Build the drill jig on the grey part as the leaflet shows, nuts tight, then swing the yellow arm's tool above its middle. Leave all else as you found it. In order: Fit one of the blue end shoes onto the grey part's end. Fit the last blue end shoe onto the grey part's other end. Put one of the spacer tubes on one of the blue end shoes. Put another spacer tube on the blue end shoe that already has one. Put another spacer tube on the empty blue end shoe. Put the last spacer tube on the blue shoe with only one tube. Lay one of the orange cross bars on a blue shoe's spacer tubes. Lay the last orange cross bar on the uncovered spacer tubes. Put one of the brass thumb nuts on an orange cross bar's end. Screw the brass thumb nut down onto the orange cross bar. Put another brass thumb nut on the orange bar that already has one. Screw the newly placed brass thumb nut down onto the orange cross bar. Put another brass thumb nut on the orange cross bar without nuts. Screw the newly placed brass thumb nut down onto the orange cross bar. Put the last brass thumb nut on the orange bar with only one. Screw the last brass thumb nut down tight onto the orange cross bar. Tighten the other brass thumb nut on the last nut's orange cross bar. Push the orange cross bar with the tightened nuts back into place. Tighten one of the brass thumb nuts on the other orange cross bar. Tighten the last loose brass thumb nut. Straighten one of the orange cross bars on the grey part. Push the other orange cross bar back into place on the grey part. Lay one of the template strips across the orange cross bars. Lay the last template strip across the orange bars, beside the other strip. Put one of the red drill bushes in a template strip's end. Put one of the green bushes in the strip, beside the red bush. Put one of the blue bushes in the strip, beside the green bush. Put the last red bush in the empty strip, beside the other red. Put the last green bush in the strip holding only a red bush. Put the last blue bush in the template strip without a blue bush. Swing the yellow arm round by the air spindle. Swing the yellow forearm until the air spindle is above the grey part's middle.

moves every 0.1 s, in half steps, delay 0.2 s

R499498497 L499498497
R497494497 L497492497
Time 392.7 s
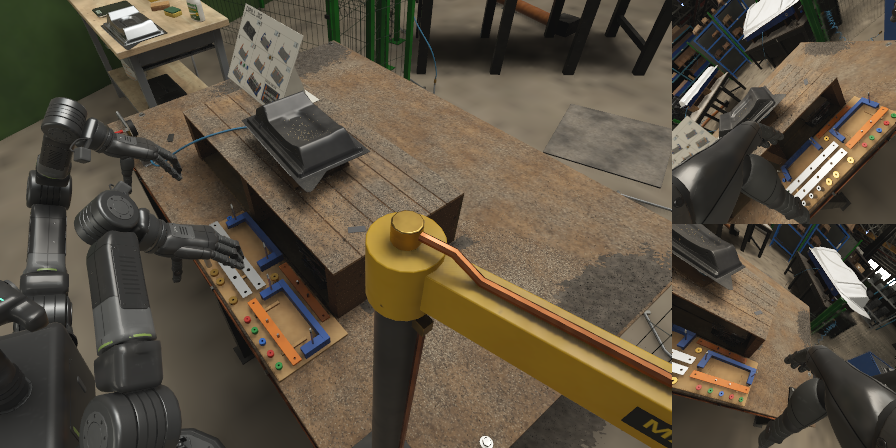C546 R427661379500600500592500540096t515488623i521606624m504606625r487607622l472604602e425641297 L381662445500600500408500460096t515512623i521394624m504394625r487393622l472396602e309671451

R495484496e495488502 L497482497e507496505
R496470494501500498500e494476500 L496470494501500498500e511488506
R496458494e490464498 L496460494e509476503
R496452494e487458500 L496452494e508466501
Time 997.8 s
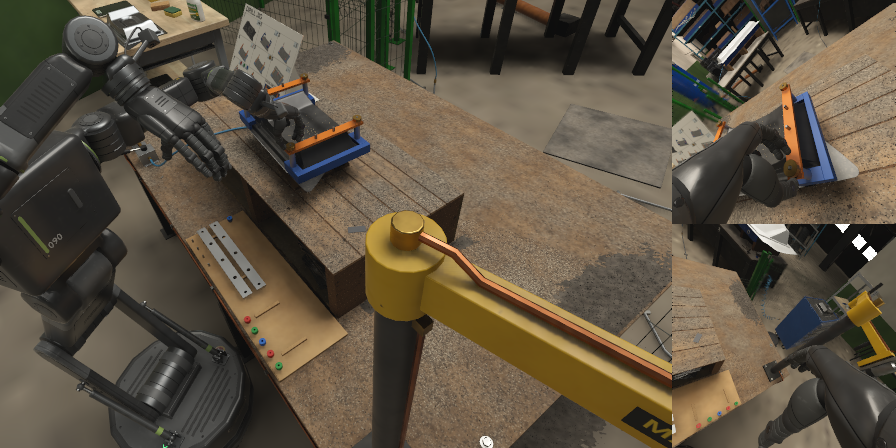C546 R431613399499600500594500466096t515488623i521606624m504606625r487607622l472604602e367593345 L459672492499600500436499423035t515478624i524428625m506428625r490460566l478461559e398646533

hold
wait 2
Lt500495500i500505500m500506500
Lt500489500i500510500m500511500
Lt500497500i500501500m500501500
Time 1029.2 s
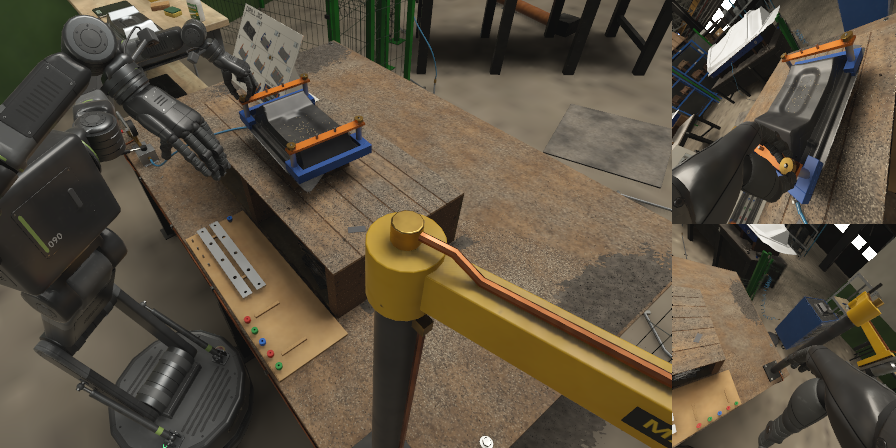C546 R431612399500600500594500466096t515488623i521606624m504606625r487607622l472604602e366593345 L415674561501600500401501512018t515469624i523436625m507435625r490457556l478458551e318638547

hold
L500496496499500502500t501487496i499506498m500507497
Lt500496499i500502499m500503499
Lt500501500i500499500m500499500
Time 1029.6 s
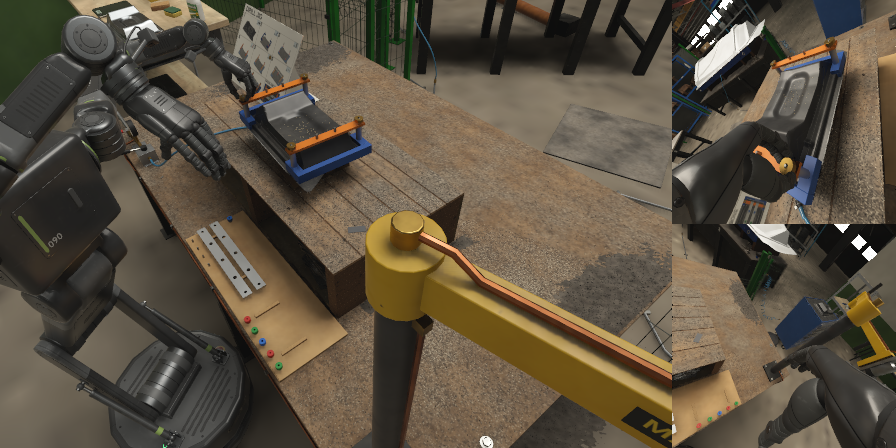C546 R431612399500600500594500466096t515488623i521606624m504606625r487607622l472604602e366593345 L415674561500600501402500519018t515469624i523436625m506435625r490457556l478458551e318639548

Lt500501500i500499500m500499500
Lt500502500i500498500m500498500
L501498498t500502500i500498500m500498500
Lt500506500i500495500m500495500r500501501l500501501
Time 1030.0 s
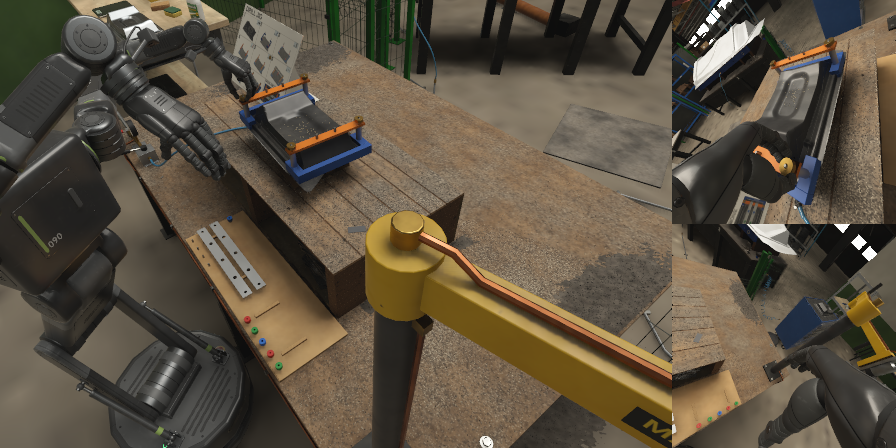C546 R431612399500600500594500466096t515488623i521606624m504606625r487607622l472604602e366593345 L415674561500600500402500519022t515471624i523435625m506433625r490457556l478458551e319638548

Lt500506500i500495500m500495500r500501502l500500503
Lm500498500r500502506l500501504
Lr500501504l501503504
Lr500501506l501502504
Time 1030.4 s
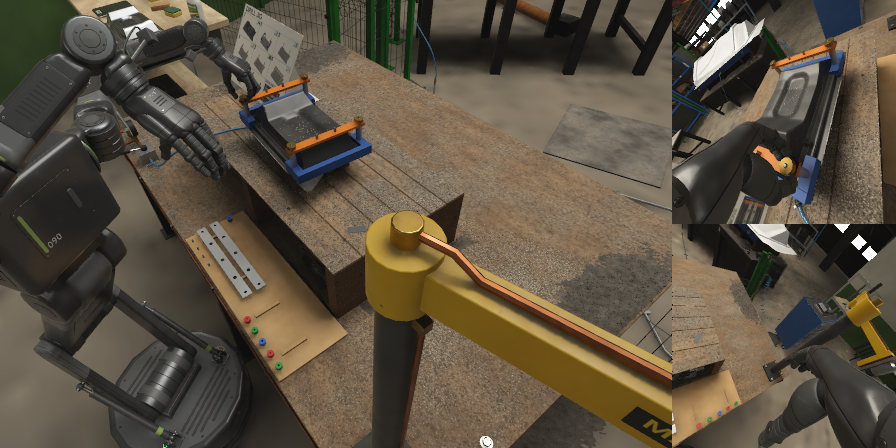C546 R431612399500600500594500466096t515488623i521606624m504606625r487607622l472604602e366593345 L415674561500600500402500519033t515476624i523429625m506428625r490458557l478458553e319638548

Lr500501505l501501504
Lr500501503l500500502
Lt500501500r500500502l500500502
Lm500499500
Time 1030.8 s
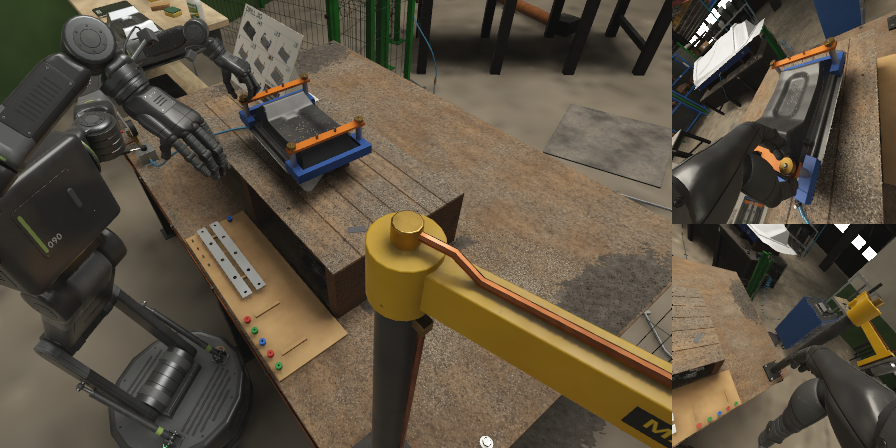C546 R431612399500600500594500466096t515488623i521606624m504606625r487607622l472604602e366593345 L415674561500600500402500519034t515477624i524429625m506429625r490460565l479461558e319638548

L501492496
L503488497500498500500
L503486497500486500500
L503488497500472500500
L501492496500464500500
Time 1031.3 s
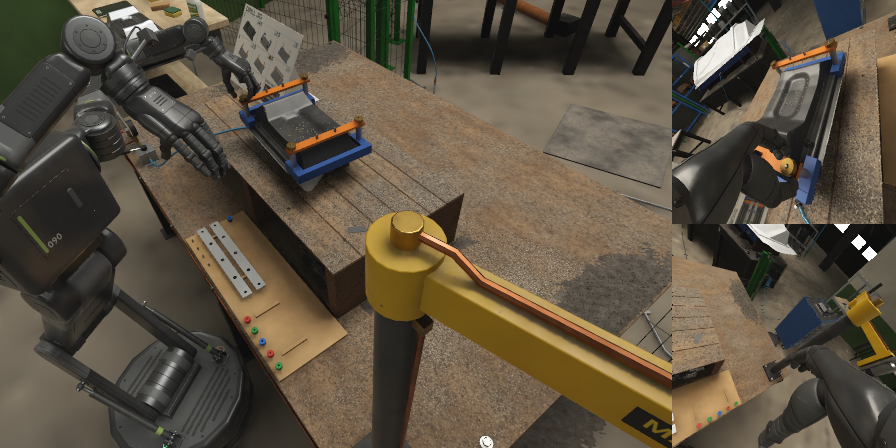C546 R431612399500600500594500466096t515488623i521606624m504606625r487607622l472604602e366593345 L415672561500600500402500518035t515478624i524429625m506428625r490460566l478461560e319637548

L500496496500464500500
L501498496503464499500
L501498498503464499500e492480493
L501498496500464500500
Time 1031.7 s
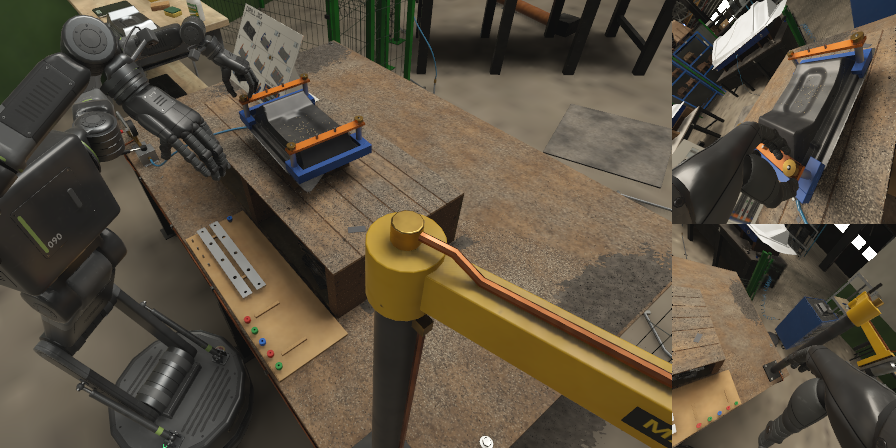C546 R431612399500600500594500466096t515488623i521606624m504606625r487607622l472604602e366593345 L415671561500600500400500493035t515478624i524429625m506428625r490460566l478461560e316632546

L501498496500464500500
L503498497500464500500
L503498497500464500500
L501498496500464500500
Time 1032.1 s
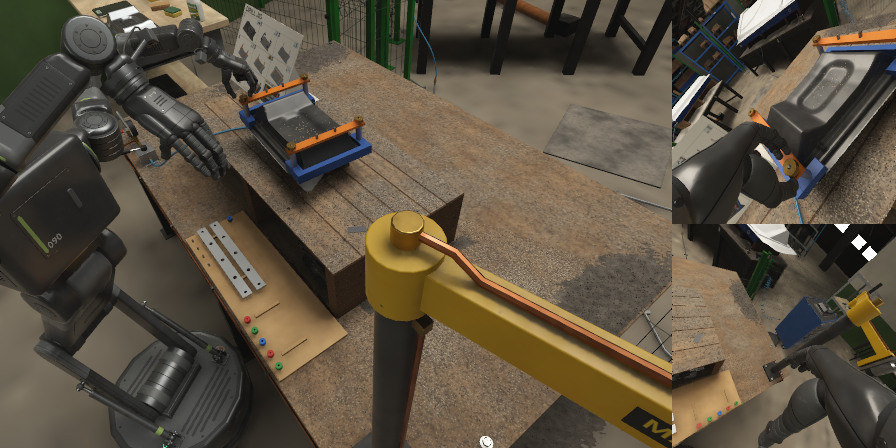C546 R431612399500600500594500466096t515488623i521606624m504606625r487607622l472604602e366593345 L415672561500600500405500468035t515478624i524429625m506428625r490460566l478461560e315627544

L501496498500464500500
L501496498500464500500
L501498496500464500500
L501500496502464501500
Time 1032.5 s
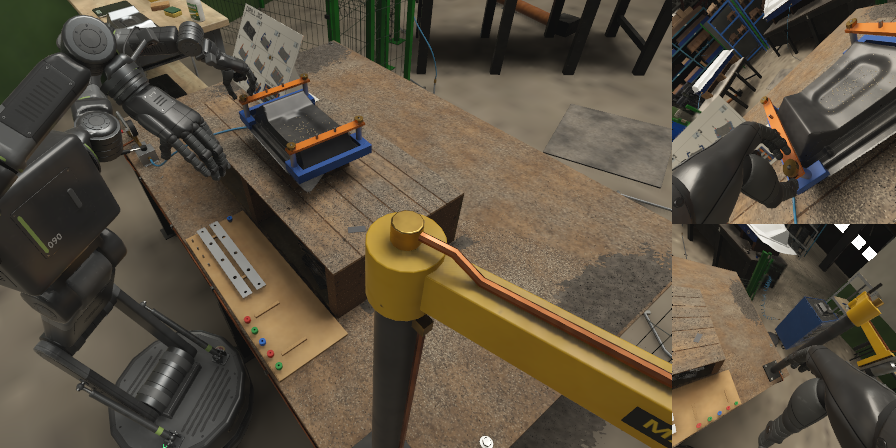C546 R431612399500600500594500466096t515488623i521606624m504606625r487607622l472604602e366593345 L415671561500600500416500445035t515478624i524429625m506428625r490460566l478461560e316621543

L501498496502464501500
L501498496500464500500
L503498497500464500500
L501498496500464500500
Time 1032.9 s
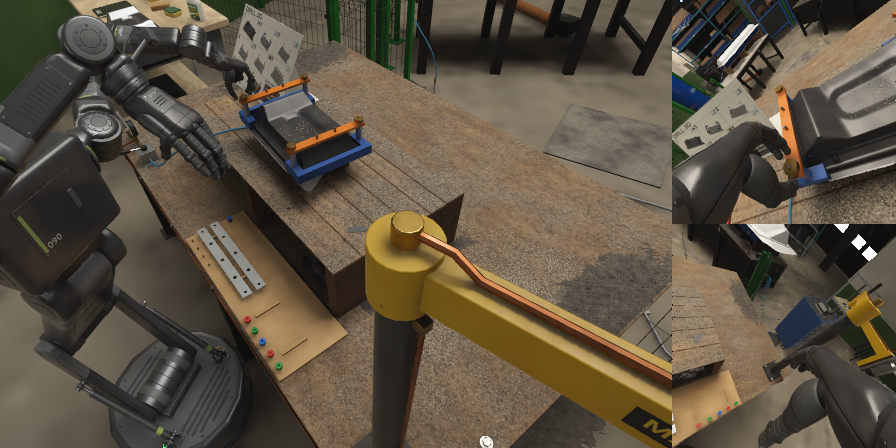C546 R431612399500600500594500466096t515488623i521606624m504606625r487607622l472604602e366593345 L415671561500600501433500426035t515478624i524429625m506428625r490460566l478461560e320617543

L501498498500464500500
L501498496500464500500
L503498497500464500500
L501498498500464500500e536498507
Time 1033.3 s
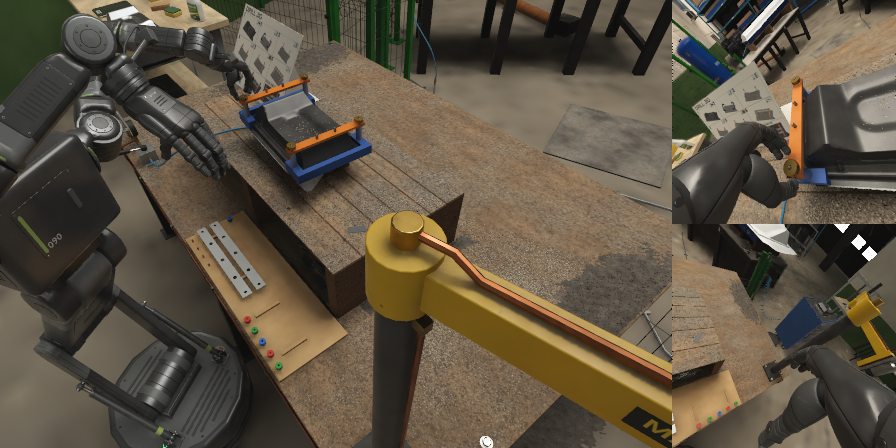C546 R431612399500600500594500466096t515488623i521606624m504606625r487607622l472604602e366593345 L416671561500600500454500411035t515478624i524429625m506428625r490460566l478461560e326614543

L501498498500464500500
L501498498502464501500
L501498496501464503500
L501498496499464502500
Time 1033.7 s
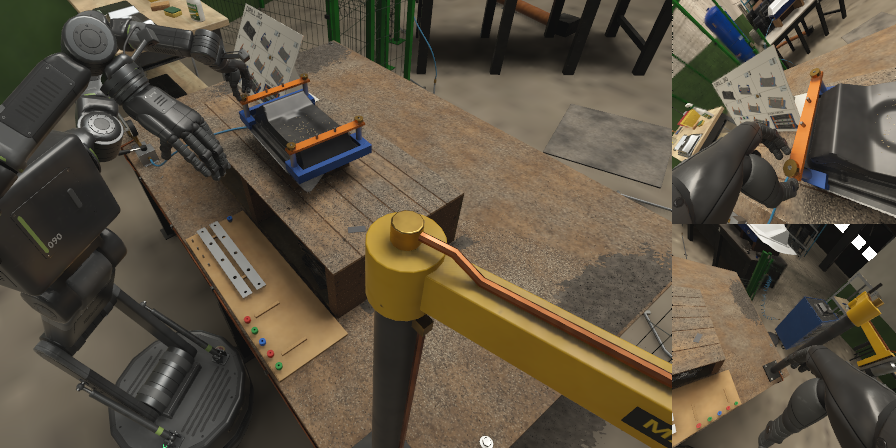C546 R431612399500600500594500466096t515488623i521606624m504606625r487607622l472604602e366593345 L416671561500600500478500402035t515478624i524429625m506428625r490460566l478461560e332613545

L501498498500466500500
L501498498500478500500
hold
L499496497500498500500
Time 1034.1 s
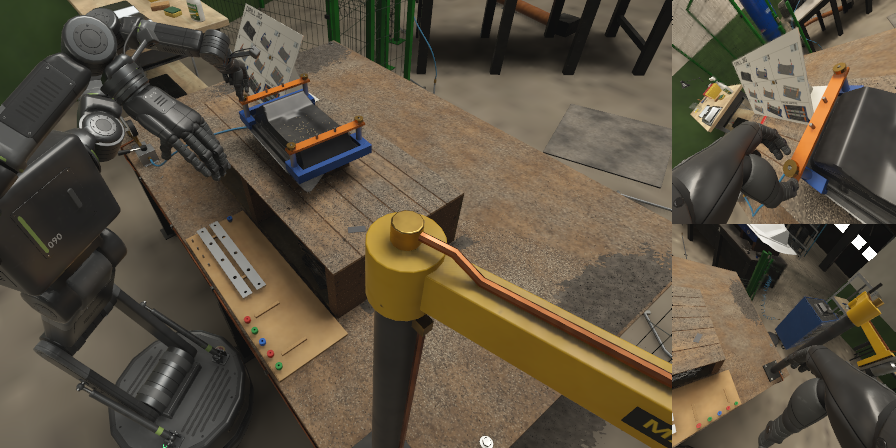C546 R431613399500600500594500466096t515488623i521606624m504606625r487607622l472604602e366593345 L416672561500600500502500400035t515478624i524429625m506428625r490460566l478461560e339613545

hold
hold
L501502498
L501506498
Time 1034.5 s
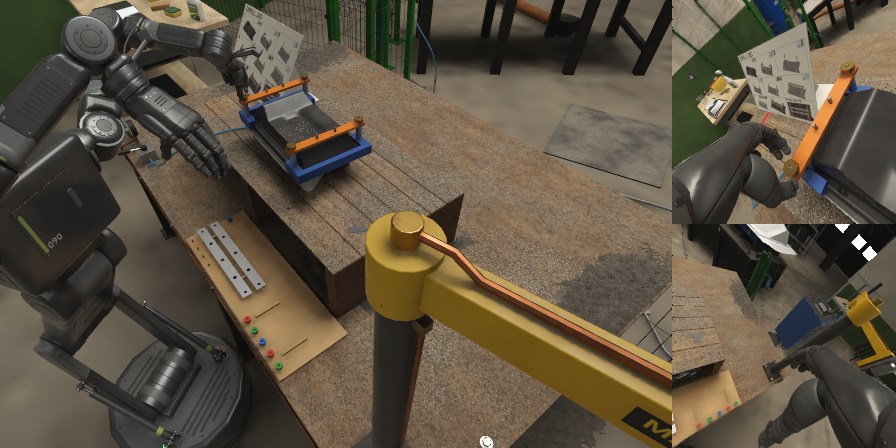C546 R431612399500600500594500466096t515488623i521606624m504606625r487607622l472604602e366593345 L416671561500600500504500400035t515478624i524429625m506428625r490460566l478461560e339613545

L501510498
L501508498
L499504497
hold
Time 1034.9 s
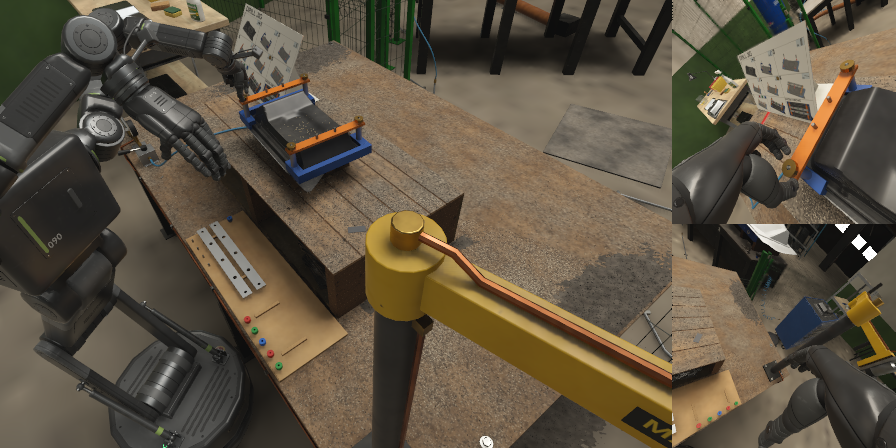C546 R431613399500600500594500466096t515488623i521606624m504606625r487607622l472604602e366593345 L416673561500600500504500400035t515478624i524429625m506428625r490460566l478461560e339614545

hold
hold
Lt500496500i500504500m500505500
Lt500490500i500510500m500511500
Lt500489500i500510500m500511500
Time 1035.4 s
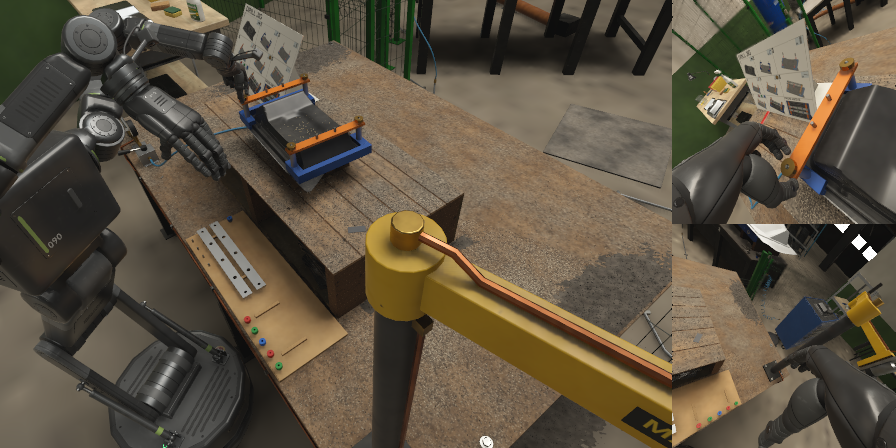C546 R431613399500600500594500466096t515488623i521606624m504606625r487607622l472604602e366593345 L416674561500600500504500400035t515478624i524429625m506428625r490460566l478461560e339614546

Lt500496500i500501500m500501500l500500499
Lt501491497i499502499m500502498r500500497l501500498
Lt502483494i499505497m500506496l501500497
L501498498i499507498r500500497
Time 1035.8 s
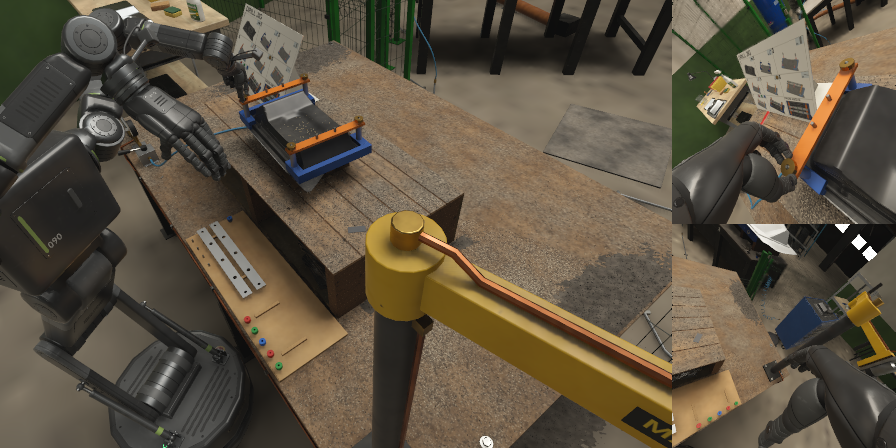C546 R431613399500600500594500466096t515488623i521606624m504606625r487607622l472604602e366593345 L416673561500600500504500400022t515472624i524435625m506435625r490460566l478461559e339614545

Lt502483495i499509498m500509497r500500497l501500497
Lr500500497
Lr500500497l500500498
Lr500500497l500500498
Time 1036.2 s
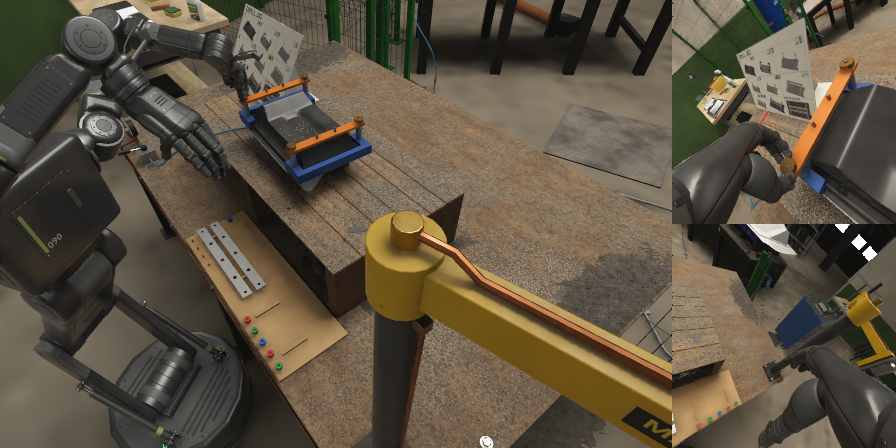C546 R431612399500600500594500466096t515488623i521606624m504606625r487607622l472604602e366593345 L416674561500600500504500400019t515470623i524436625m506436625r490460562l479461556e339614546

L501498496500502500500
L501498496500514500500r499499498l500499498
L501498496500528500500
L501498496500536500500
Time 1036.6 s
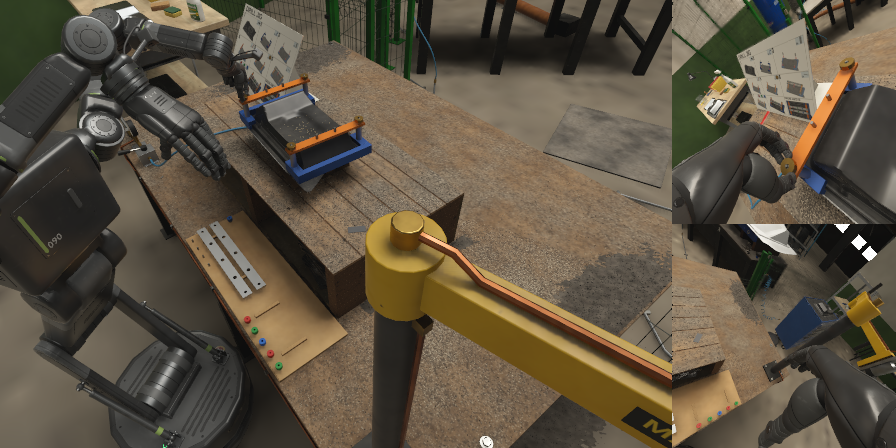C546 R431612399500600500594500466096t515488623i521606624m504606625r487607622l472604602e366593345 L416674561500600500503500400018t515470624i524437625m506436625r491460559l479461553e338613545

L501498498500538500500t501483495m500508497r500499499l500499499
L501498498500536500500
L501498496501536498500
L501498496501536498500r500499499l500499499
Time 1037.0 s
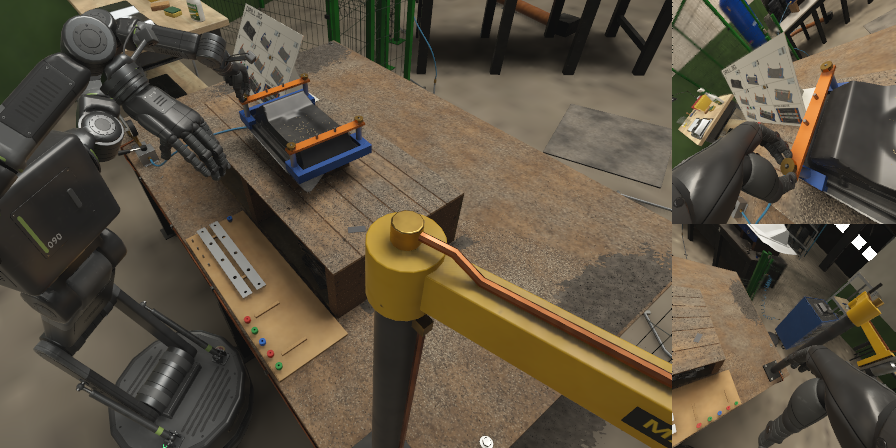C546 R431612399500600500594500466096t515488623i521606624m504606625r487607622l472604602e366593345 L416674561500600500478500402018t516470624i524437625m506437625r490459557l478459552e331613544

L501498496500538500500
L499498497500536500500
L501498496500536500500
L501498496500536500500
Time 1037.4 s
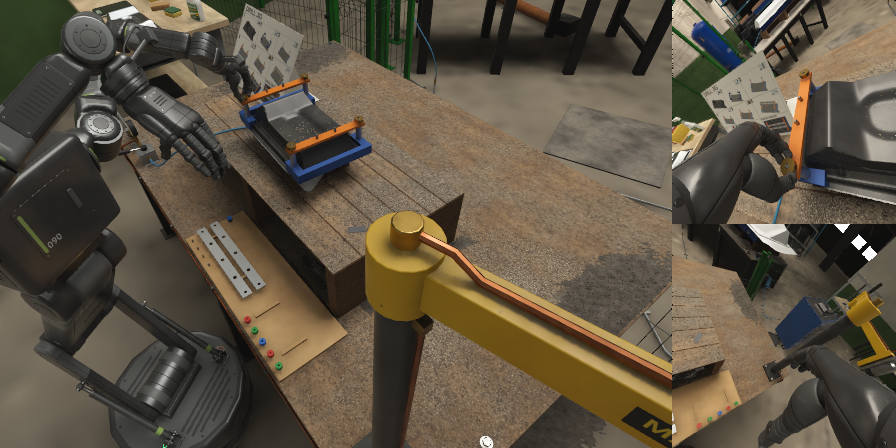C546 R431612399500600500594500466096t515488623i521606624m504606625r487607622l472604602e366593345 L416674561500600500454500411018t516470624i524436625m506436625r490458556l478458551e325615543

L501498496500536500500
L500498496500536500500
L500498496500536500500
L501498496500536500500
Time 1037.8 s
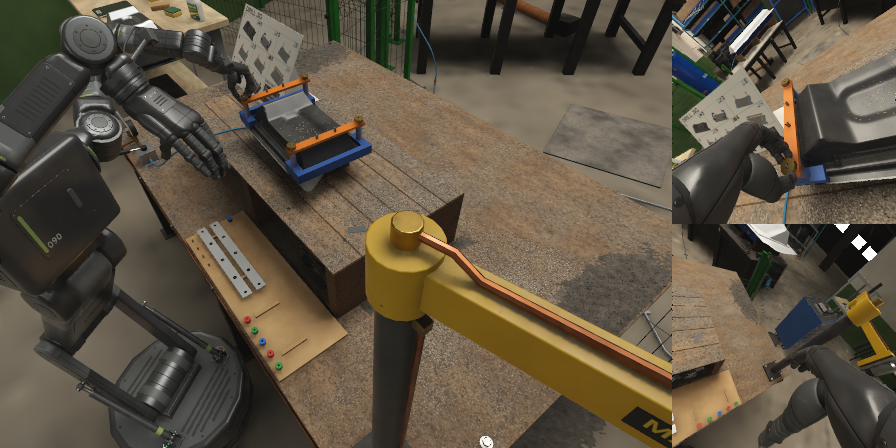C546 R431612399500600500594500466096t515488623i521606624m504606625r487607622l472604602e366593345 L416674561500600500433500426018t516470624i524436625m506436625r490458556l478458551e319617543

L501496496500536500500
L500498496500536500500
L500498496500536500500t499483494r500499500
L499498497500536500500
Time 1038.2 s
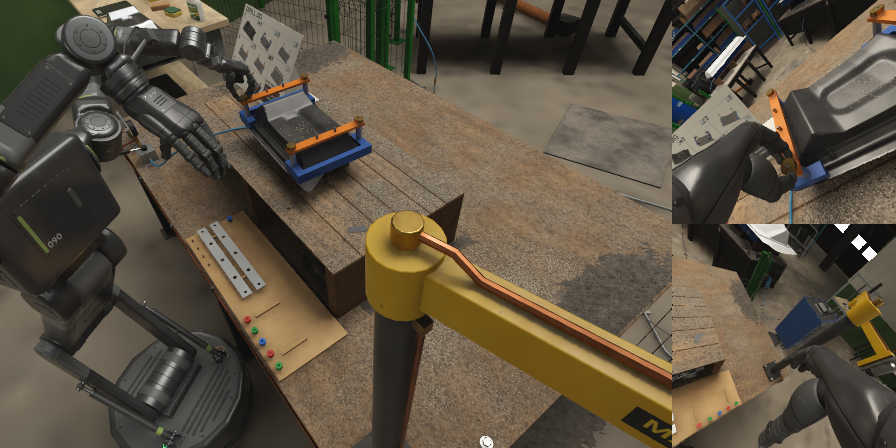C546 R431612399500600500594500466096t515488623i521606624m504606625r487607622l472604602e366593345 L416674561500600500417500445018t516469624i524436625m506436625r490458556l478458551e316621543

L501498496500538500500
L501498496500538500500
L500498496500536500500
L499498497500536500500t498484495
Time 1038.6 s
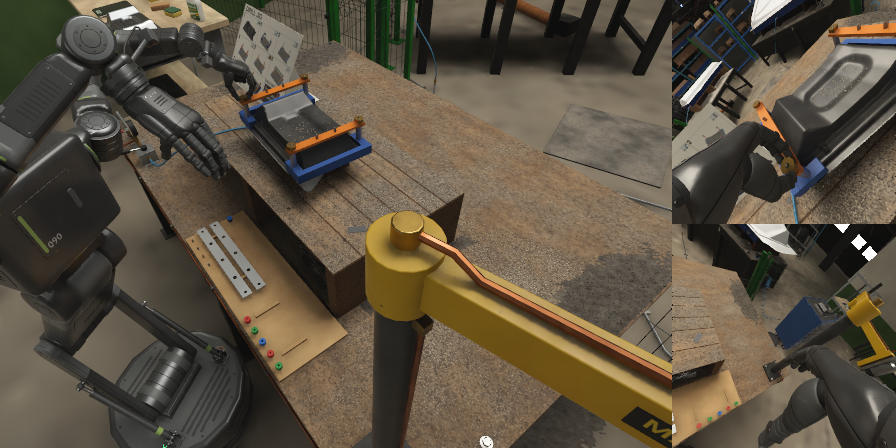C546 R431612399500600500594500466096t515488623i521606624m504606625r487607622l472604602e366593345 L416674561500600500405500468018t517469624i524436625m506436625r490457556l478458551e315626544

L501498498502538501500
L501498496502538501500
L500496496500538500500
L499496497500536500500t496484495m500508497
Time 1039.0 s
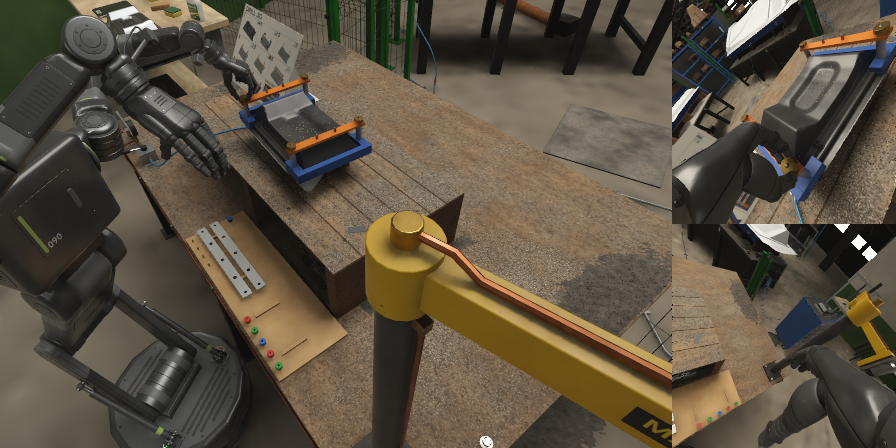C546 R431612399500600500594500466096t515488623i521606624m504606625r487607622l472604602e366593345 L415674561500600500400500493018t517469624i524436625m506436625r490457556l478458551e316632546

L501498498500534500500
L501498498500522500500
hold
L501498496500500500500
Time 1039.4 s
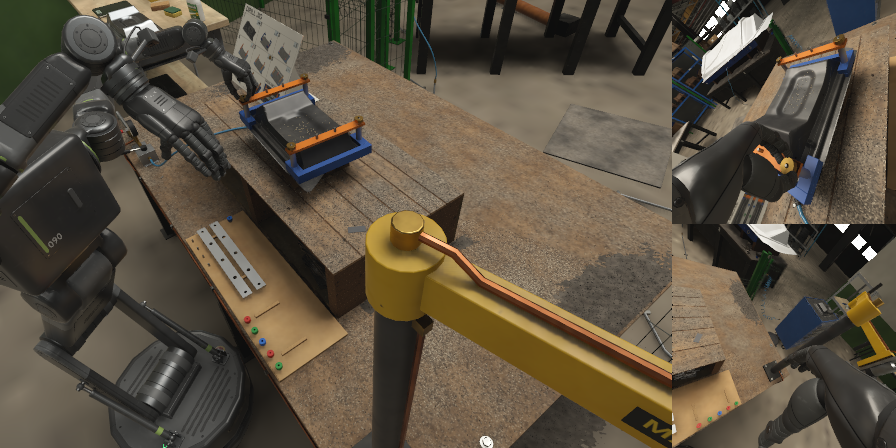C546 R431612399500600500594500466096t515488623i521606624m504606625r487607622l472604602e366593345 L415674561501600500401501517018t518469624i524436625m506436625r490457556l478458551e318637547

Lt494484495i499509497
hold
L501498498
hold
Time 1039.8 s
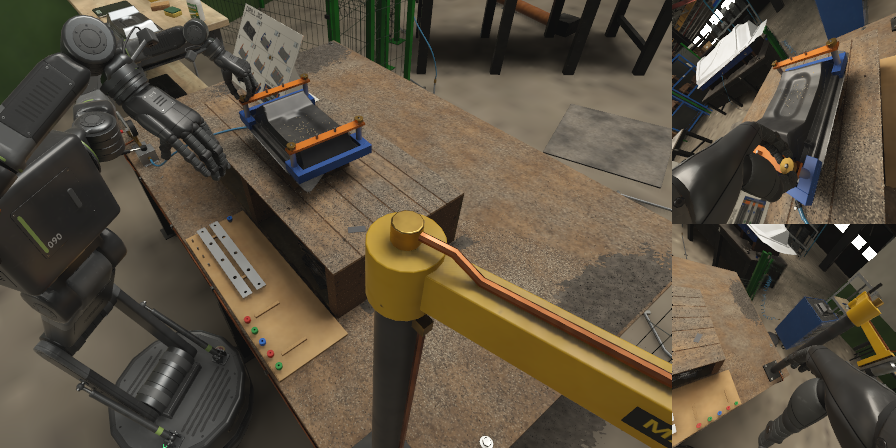C546 R431612399500600500594500466096t515488623i521606624m504606625r487607622l472604602e366593345 L415674561501600500402501518018t517469624i524437625m506436625r490457556l478458551e318637547

Lt495485494i499507497m500507497
Lt497493498i499503499m500504499
L501498498502498501500t501500500i500500501m500500501
L501498498501496503500t500501500i500499500m500499500
L501498498501494503500t499501500i500499500m500498500
L501498498500496500500t499502500i500498499m500498499
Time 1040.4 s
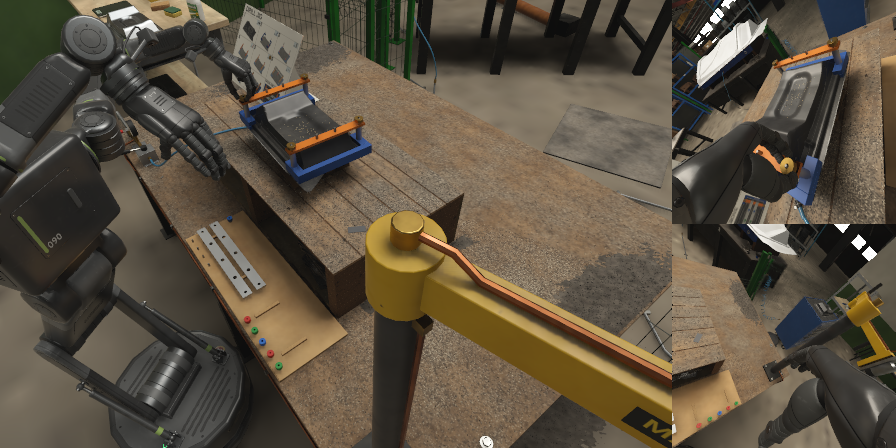C546 R431612399500600500594500466096t515488623i521606624m504606625r487607622l472604602e366593345 L415674561500600500401500516021t518470624i524435626m506435626r490457556l478458551e318636547

Lt499503500i500497500m500497500
L501494498t499507500i500494500m500495500r500500503l500501501
L501490496t498506500r500502506l501502505
L501486496500490500500r500501504l500502504
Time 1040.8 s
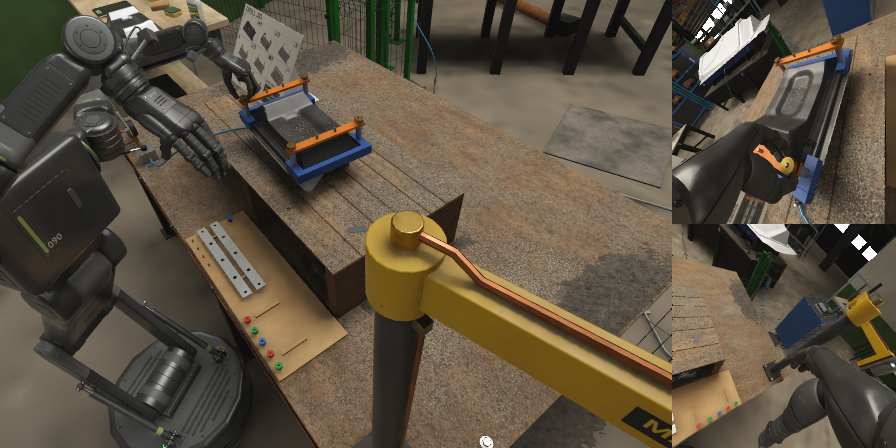C546 R431612399500600500594500466096t515488623i521606624m504606625r487607622l472604602e366593345 L415673561500600500401500514028t517474624i524431625m506431625r490457557l478458551e318636547

L501486496500478500500m500499500r500503504l500500504
L501490496500468500500r500502504l500501504
L501494496500466500500l501501504
L501498496500464500500
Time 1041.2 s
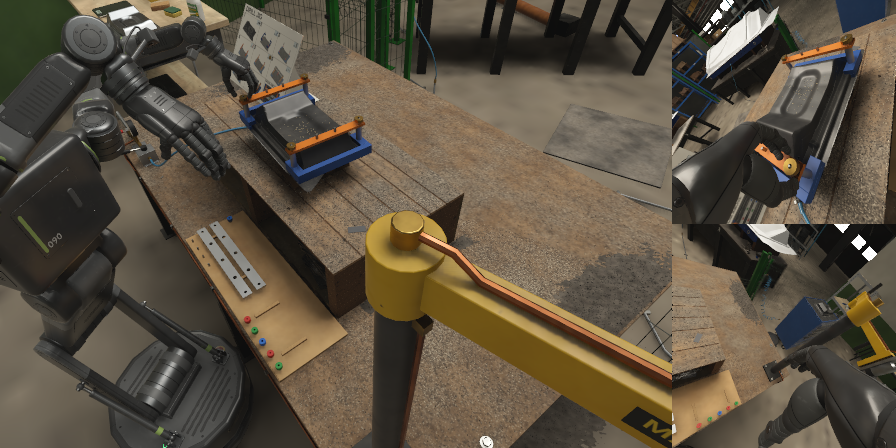C546 R431612399500600500594500466096t515488623i521606624m504606625r487607622l472604602e366593345 L415671561500600500400500502035t515478624i524428625m506428625r490460563l478460557e316632546

L501498496500464500500r500499502
L501498496500464500500
L503498497500464500500r500500501
L501498498500466500500
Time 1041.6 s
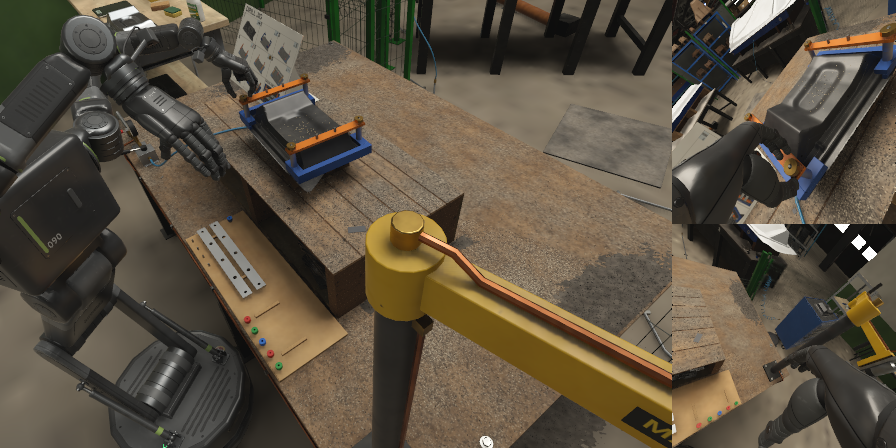C546 R431612399500600500594500466096t515488623i521606624m504606625r487607622l472604602e366593345 L415671561500600500403500476035t515478624i524428625m506428625r490460566l479461559e315626544

L501498498502466501500
L501498496502464501500
L501498496500464500500
L501498496500464500500
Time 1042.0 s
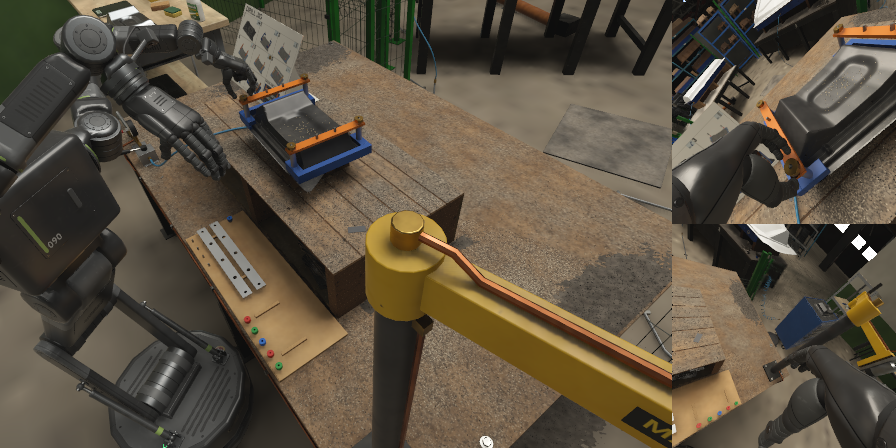C546 R431612399500600500594500466096t515488623i521606624m504606625r487607622l472604602e366593345 L415671561500600500412500453035t515478624i524428625m506428625r490460566l479461559e316619542

L501498496500466500500
L503498497500466500500
L501498498500464500500
L501498496500464500500
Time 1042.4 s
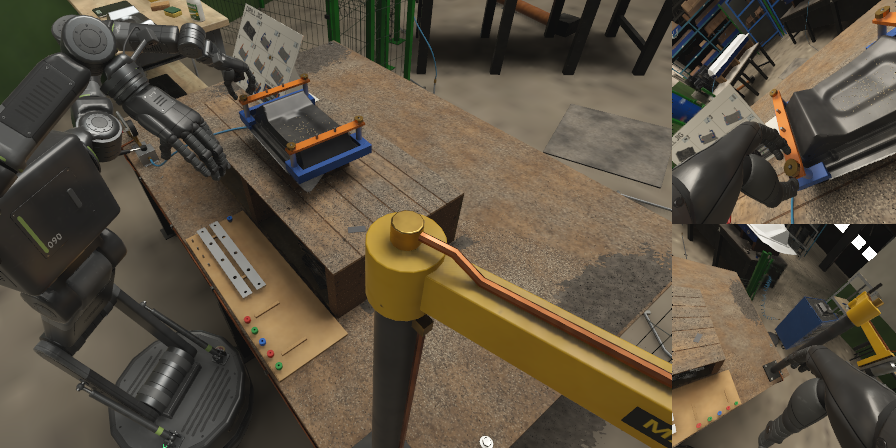C546 R431612399500600500594500466096t515488623i521606624m504606625r487607622l472604602e366593345 L415671561500600500426500433035t515478624i524428625m506428625r490460566l479461559e318614541

L501498496500464500500
L503498497500466500500
L501496496502466501500
L501498496502464501500
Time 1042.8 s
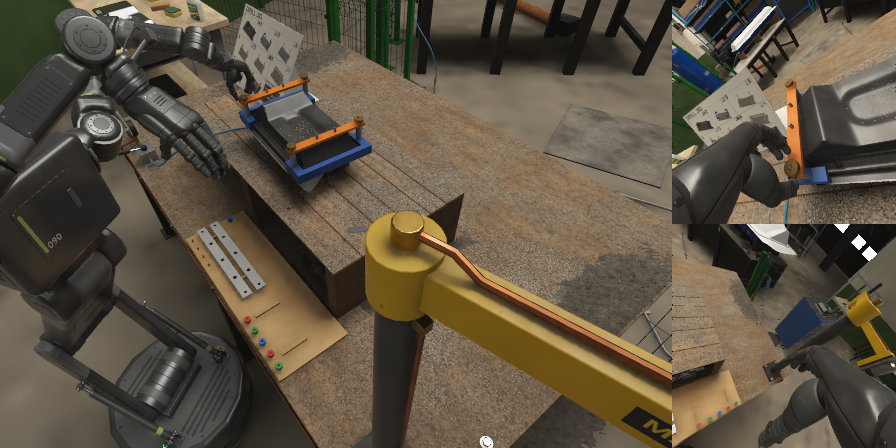C546 R431612399500600500594500466096t515488623i521606624m504606625r487607622l472604602e366593345 L416671561500600500445500417035t515478624i524428625m506428625r490460566l479461559e323610541

L501498496500464500500
L501498498500464500500
L501498498500466500500
L501498498500466500500
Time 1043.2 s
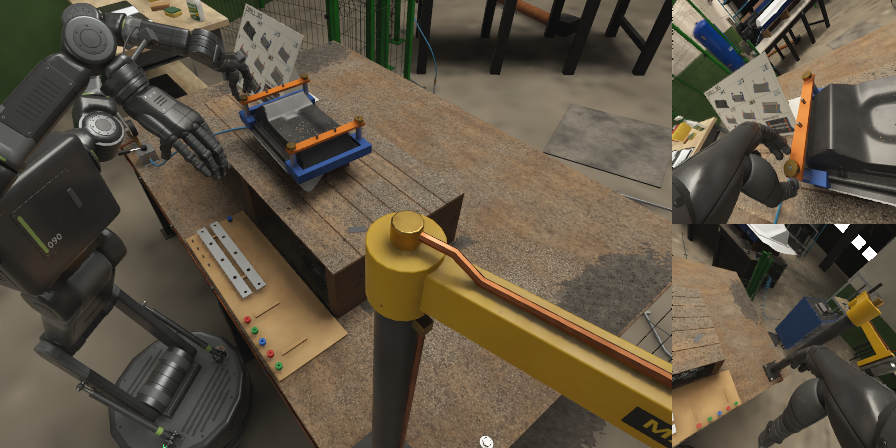C546 R431612399500600500594500466096t515488623i521606624m504606625r487607622l472604602e366593345 L416671561500600500468500405035t515478624i524428625m506428625r490460566l479461559e329607541

L501498498500464500500
L501498496500464500500
L501498496500466500500
L501498498500474500500
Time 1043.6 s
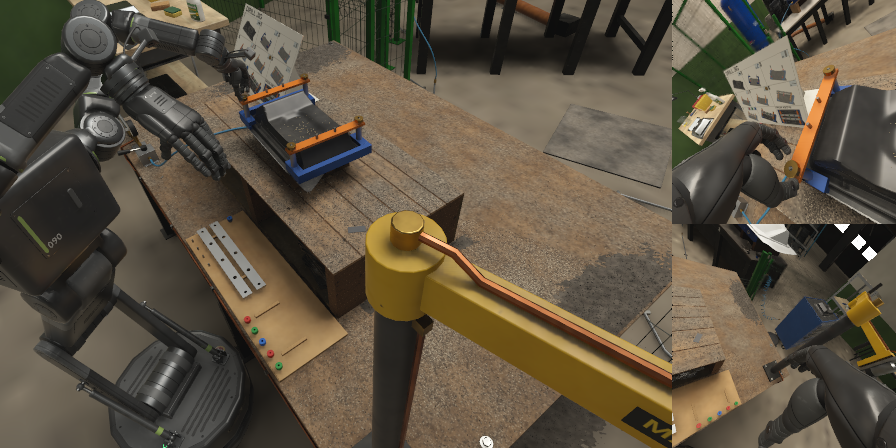C546 R431612399500600500594500466096t515488623i521606624m504606625r487607622l472604602e366593345 L416671561500600500492500400035t515478624i524428625m506428625r490460566l479461559e336606542

hold
hold
hold
L499500497499498502500
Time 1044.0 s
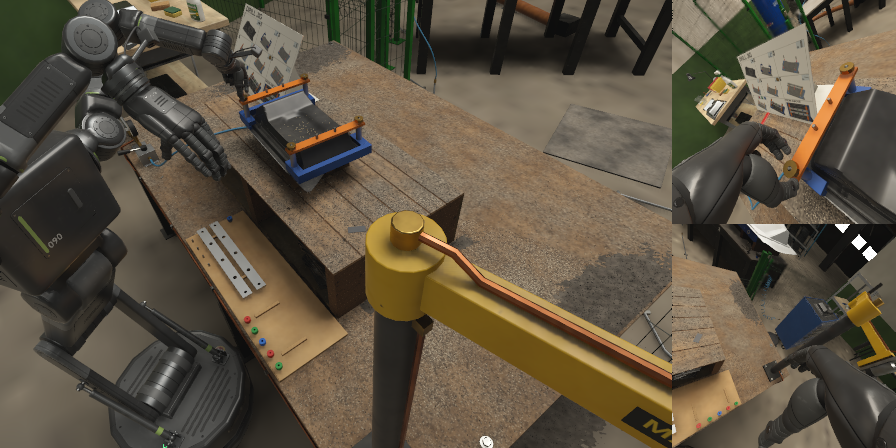C546 R431613399500600500594500466096t515488623i521606624m504606625r487607622l472604602e366593345 L416672561500600500503500400035t515478624i524428625m506428625r490460566l479461559e339606542

L500504496
L501508496
L501510496
hold
hold
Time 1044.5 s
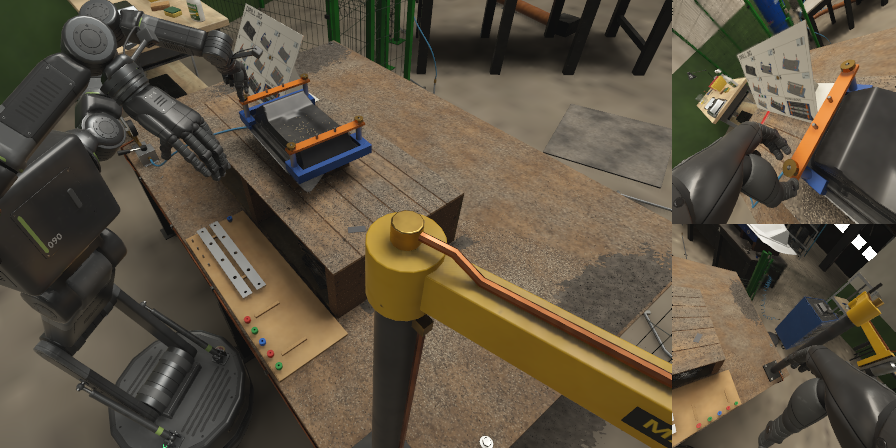C546 R431613399500600500594500466096t515488623i521606624m504606625r487607622l472604602e366593345 L416673561500600500504500400035t515478624i524428625m506428625r490460566l479461559e340607542

hold
Lt500498500i500502500m500503500
Lt500492500i500508500m500509500
Lt500494500i500506500m500505500
Lt500494499i499502500m500502499r500500499
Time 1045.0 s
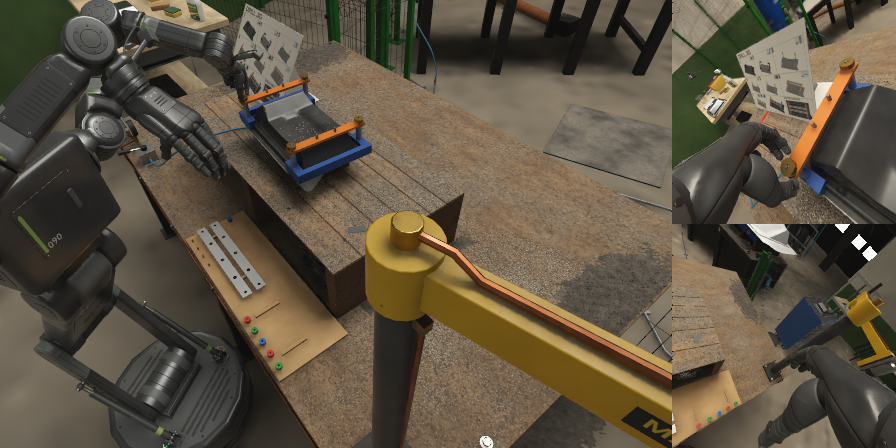C546 R431613399500600500594500466096t515488623i521606624m504606625r487607622l472604602e366593345 L416674561500600500504500400032t515477624i524430625m506430625r490460566l479461559e340607542

Lt501488497i499505499m500505498r500500497l500499498
Lt501481495i499508498m500509497l501500497
Lt501482495r500500497l501500497
Lt501482495i499507498m499510497r500500497l501500498
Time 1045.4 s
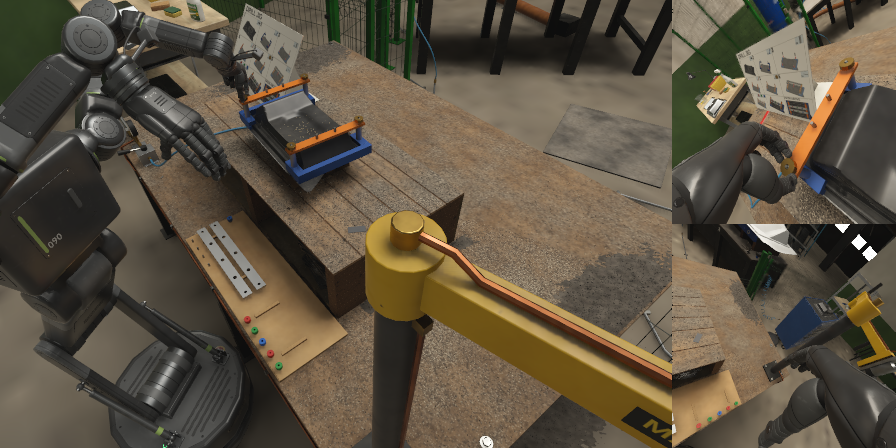C546 R431613399500600500594500466096t515488623i521606624m504606625r487607622l472604602e366593345 L416674561500600500504500400020t516470624i523436625m506435625r490460564l479461558e340607542

Lt501482494i499508498r500500497l500500498
Lr500500497l500500498
Li499507498m500509496r500500497l500500498
hold
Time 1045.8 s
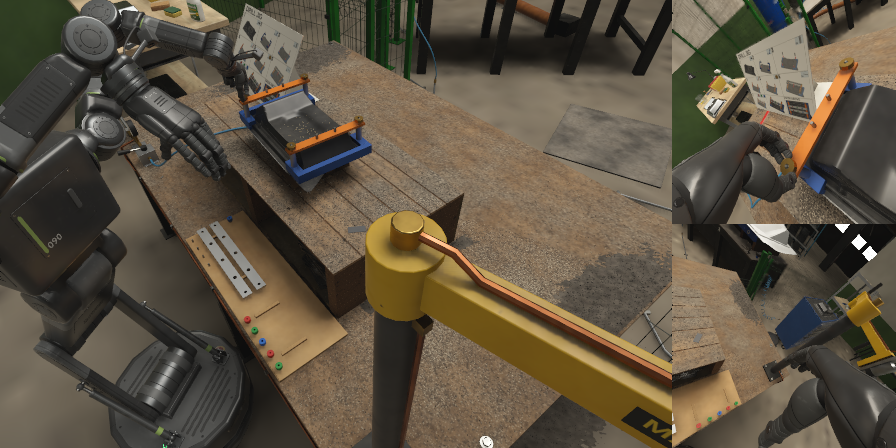C546 R431613399500600500594500466096t515488623i521606624m504606625r487607622l472604602e367593345 L416674561500600500504500400018t516470624i524437625m505436625r491460561l479461555e340607542

L501498498502508501500r499499498l500499498
L499498497502522501500
L499498497500532500500
L499498497500536500500r500499499l500499499
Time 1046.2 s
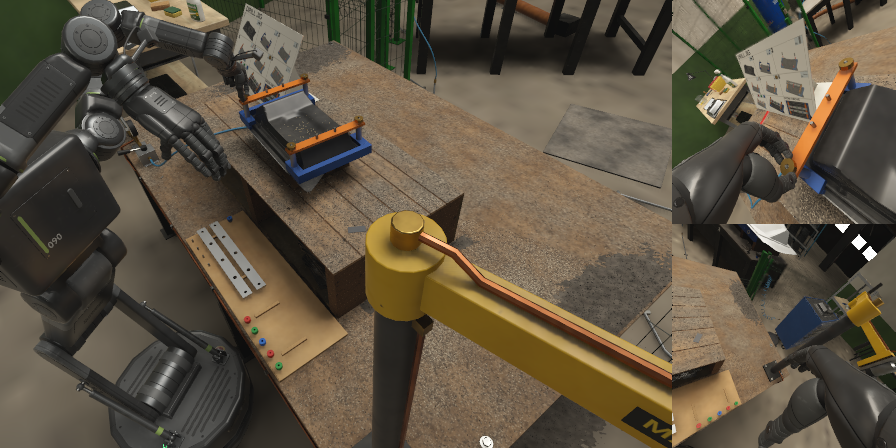C546 R431613399500600500594500466096t515488623i521606624m504606625r487607622l472604602e367593345 L416674561499600500501500400018t516470624i524437625m506436625r490460558l479460552e339607542

L501498498500536500500t499485495i499505498m500507497
L501498498500536500500t497487496i499505499m500506498r500499499l500499499
L501496498500532500500t496485495i499506498m500507497r500499499
L501496498500522500500t496484495i499507498
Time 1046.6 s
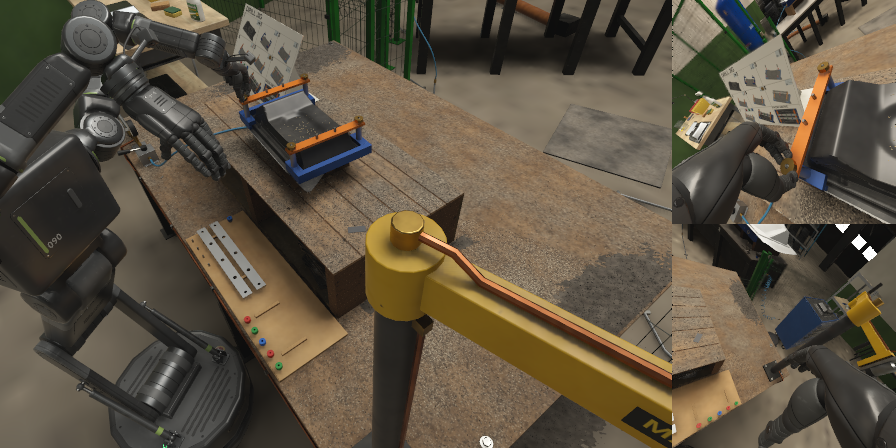C546 R431612399500600500594500466096t515488623i521606624m504606625r487607622l472604602e367593345 L416674561499600500476500403018t519469624i524436625m506437625r490459557l478459551e332607541

L501498498500492500500t496483494i499508497m501508497r500498499
Lt495483494
hold
hold
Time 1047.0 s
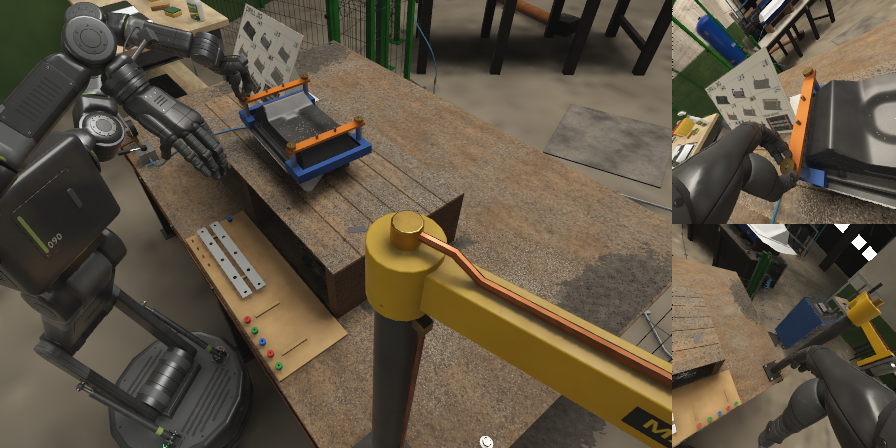C546 R431612399500600500594500466096t515488623i521606624m504606625r487607622l472604602e366593345 L416674561499600500470500405017t519469624i524437625m506437625r490457556l478458551e331607541

hold
Lt496479492i499509497m499511495
Lt498467485i498515495m499516492r500500501
Lt498465483i497517494m499518492
Lt498465483i497517494
Lm500518492r499500499
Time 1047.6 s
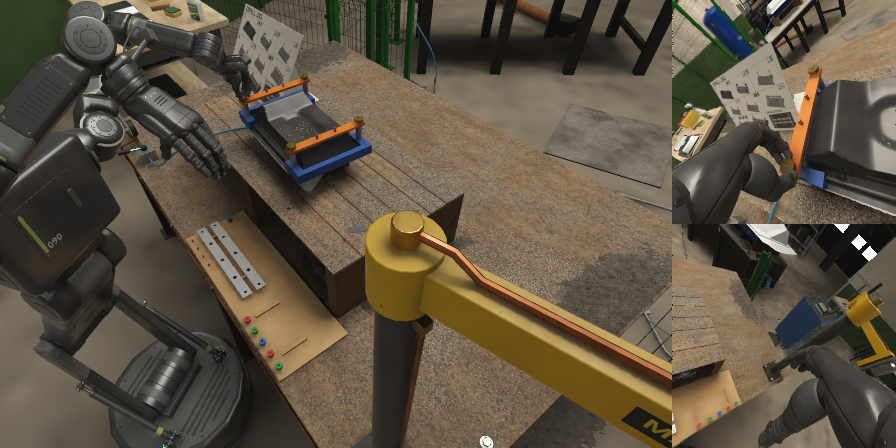C546 R431613399500600500594500466096t515488623i521606624m504606625r487607622l472604602e366593345 L416674561499600500471500404016t518468623i524437625m505437625r490457556l478458551e331607541

Lt498467484i498516494
Lt497469485i498515494m500517492
L501498496500504500500t496471487i498514495m500516493
L501498496501514498500t495473488i498513495m500515493
L500498496501522498500t495473489i498512496
L500498496499524497500t495474489m500514494
